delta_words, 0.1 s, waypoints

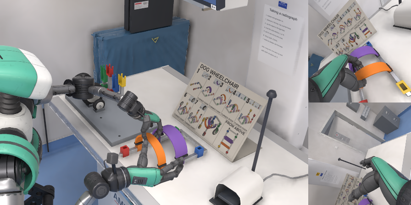R 64 721 896, 42 -11 90, 89 21 -40, 96, tips 15 -12 123, 21 106 124, 4 106 125, -13 107 122, -28 104 102. L 37 943 1271, 1 100 1, -81 1 -58, 33, tips 16 -22 124, 27 -70 125, 10 -70 125, -10 -43 56, -22 -42 51. Base. Camera 1066, 3 52 85, 100 -5 0

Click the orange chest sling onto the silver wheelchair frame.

R down 1 L left 1 up 31 near 1 tipaway 0 open 19t499509499i498487499m499487499r500502504l500501504 B500500500
